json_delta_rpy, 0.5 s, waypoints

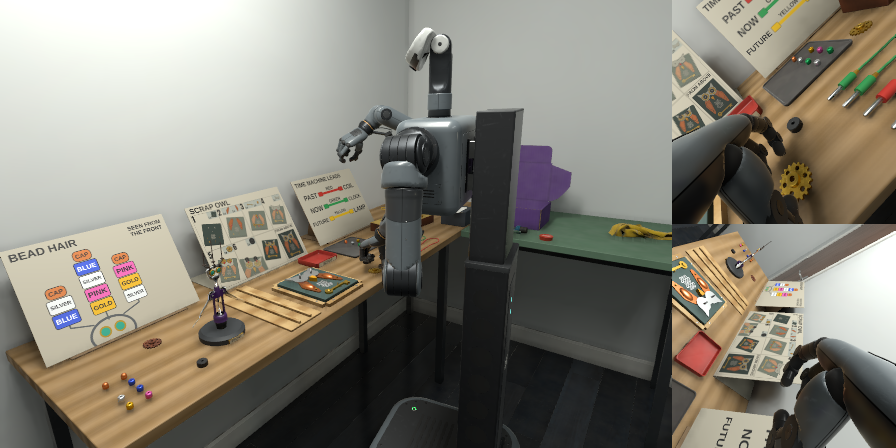R 497 -293 1156, 41 -8 -91, 37 93 9, 14, tips 18 25 107, 26 68 109, 6 43 75, -13 40 66. L 292 -89 821, 3 -1 -100, -94 35 -3, 29, tips 17 -16 108, 27 -78 109, 6 -43 75, -13 -40 67. Base. Camera -272 1169 1378, 47 -84 -28, -88 -48 -4

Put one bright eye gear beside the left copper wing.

{"right": {"position": {"x": -0.1, "y": 0.2, "z": 0.1}, "thumb": {"thumb_x": 0.0, "thumb_y": -0.2, "thumb_z": 0.0}, "index": {"index_x": 0.5, "index_y": -0.1, "index_z": -0.1}, "middle": {"middle_x": 0.0, "middle_y": 0.4, "middle_z": -0.4}, "ring": {"ring_x": -0.1, "ring_y": -0.1, "ring_z": -0.5}}, "left": {"position": {"x": 1.1, "y": -0.5, "z": -22.2}, "rotation": {"roll": 0.1, "pitch": 0.0, "yaw": 0.0}, "thumb": {"thumb_x": -0.1, "thumb_y": 0.2, "thumb_z": 0.0}, "index": {"index_x": -0.6, "index_y": 0.4, "index_z": -0.1}, "middle": {"middle_x": 0.0, "middle_y": 0.0, "middle_z": 0.1}, "ring": {"ring_x": -0.1, "ring_y": 0.0, "ring_z": -0.2}}}
